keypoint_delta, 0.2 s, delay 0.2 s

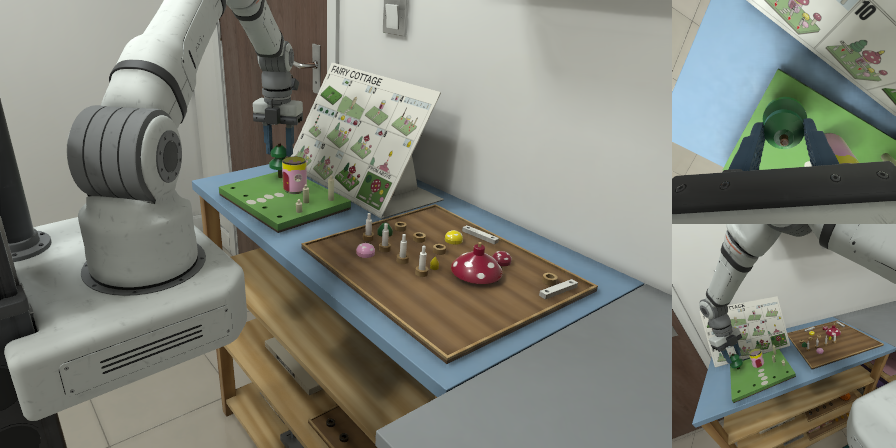R -137 446 1332, 0 100 1, 96 0 -28, 42. Base. Camera 1342, 0 44 90, 100 -1 0

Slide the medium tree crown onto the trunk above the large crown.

R500509500510501497491501503 B500500500
